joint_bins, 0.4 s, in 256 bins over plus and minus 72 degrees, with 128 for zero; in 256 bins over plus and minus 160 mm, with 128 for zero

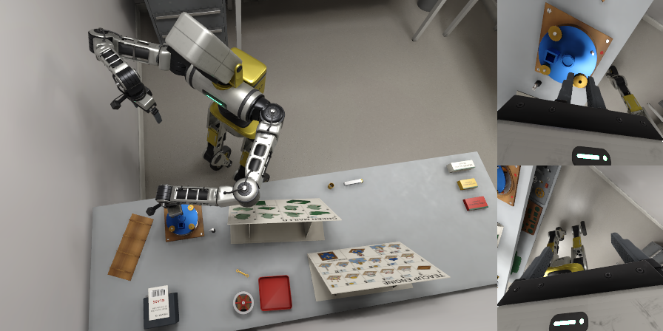R joints 115 58 -81 130 120 -104 76, 290 -200 330, 0 0 -100, -1 -100 0, 110. L joints 89 22 -99 81 91 -81 24, 496 84 124, -1 0 -100, -56 -83 1, 24. Torso joints 451. Base. Camera 556 471 1329, -30 -20 -93, -59 80 2

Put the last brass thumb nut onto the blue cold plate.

128 128 128 128 128 128 128 255 122 113 128 107 126 131 127 37 128 128 128 128
